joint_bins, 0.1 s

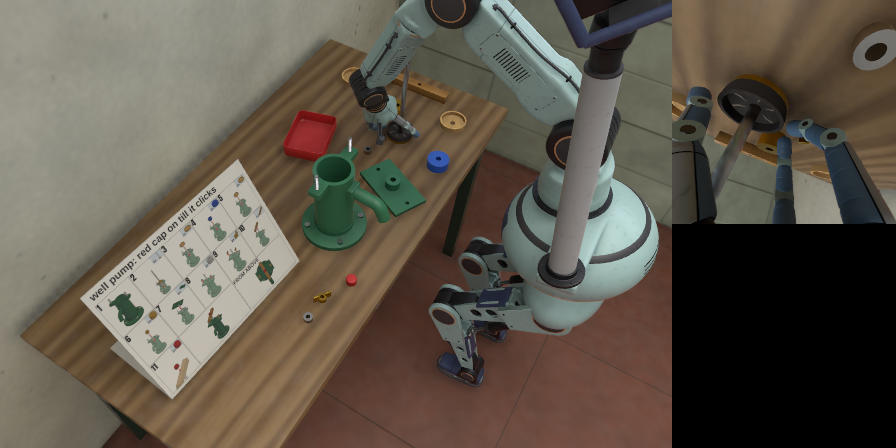R joints -3 39 106 -55 39 49, 454 -105 753, 2 -51 -86, 100 2 1, 63, tips 0 -91 143, 10 6 146, -13 8 147. Torso joints 210. Base. Camera -79 982 1897, 32 -50 -80, -84 -54 0

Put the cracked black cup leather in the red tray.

128 128 129 127 127 129 114 128 128 128 128 128 128 128 128 128 128 128 128 128
